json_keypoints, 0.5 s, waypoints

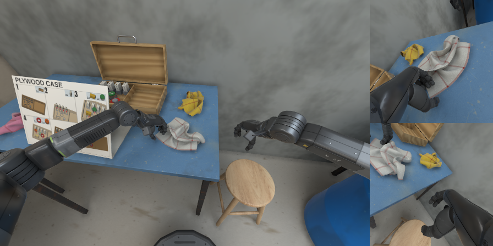R 485 -245 59, 0 0 -100, 96 28 0, 59, tips 15 10 124, 24 84 126, 6 84 125, -10 40 66, -21 40 59. L 551 123 19, 0 0 -100, -70 72 0, 32, tips 15 -23 124, 21 -70 125, 4 -70 125, -12 -71 122, -28 -73 109. Base. Head 0 42. Camera 115 -1 560, 69 0 -73, 0 -100 0
{"right": {"points": [485.2, -244.6, 178.7, 447.1, -255.5, 58.8, 522.9, -233.6, 58.7], "thumb": [15.1, 9.7, 124.4], "index": [23.9, 83.7, 125.6], "middle": [6.4, 83.6, 125.2], "ring": [-9.9, 40.5, 66.0], "little": [-21.0, 39.6, 59.4]}, "left": {"points": [550.7, 123.3, 139.3, 532.7, 141.3, 19.2, 568.7, 104.2, 19.4], "thumb": [15.2, -23.3, 124.5], "index": [20.9, -70.3, 125.4], "middle": [4.1, -69.9, 125.3], "ring": [-12.4, -70.8, 121.6], "little": [-27.5, -72.8, 109.1]}, "base": [0.0, 0.0, 0.000], "head": [-0.001, 0.732]}

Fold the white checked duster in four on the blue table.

{"right": {"points": [485.0, -244.6, 178.8, 446.9, -255.5, 58.9, 522.8, -233.5, 58.8], "thumb": [15.1, 9.9, 124.4], "index": [23.9, 83.1, 125.6], "middle": [6.5, 83.9, 125.2], "ring": [-9.9, 40.7, 66.1], "little": [-20.7, 39.6, 59.6]}, "left": {"points": [553.2, 119.8, 135.4, 536.2, 137.0, 15.3, 570.6, 101.5, 15.5], "thumb": [15.2, -25.8, 124.5], "index": [20.9, -67.7, 125.4], "middle": [4.1, -68.0, 125.3], "ring": [-12.4, -68.3, 121.7], "little": [-27.5, -70.2, 109.1]}, "base": [0.1, 0.2, 0.000], "head": [-0.002, 0.733]}
